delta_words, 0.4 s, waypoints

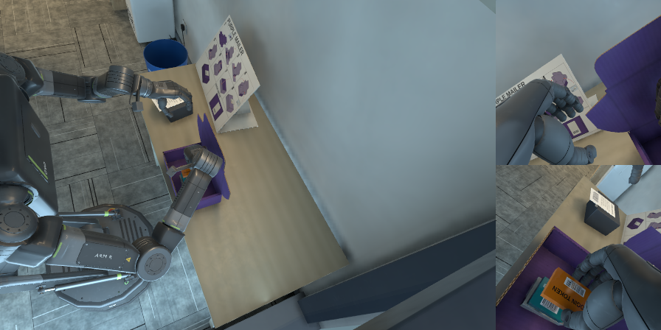R -62 972 544, 0 100 0, -38 0 92, 41, tips 15 16 124, 21 72 126, 4 72 125, -13 70 122, -28 90 109. L -118 840 693, 32 95 4, -87 31 -38, 50, tips 15 -14 124, 21 -79 125, 4 -79 126, -12 -80 122, -27 -82 109. Base. Camera 1862, 12 86 50, 99 -14 0

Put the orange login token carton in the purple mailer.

R left 1 down 39 away 3 tipaway 0 close 15t500509499i500497500m500498499r500497499l500500500 L right 0 close 1t500500500i500500500m500500500r500500500l500500500 B500500500
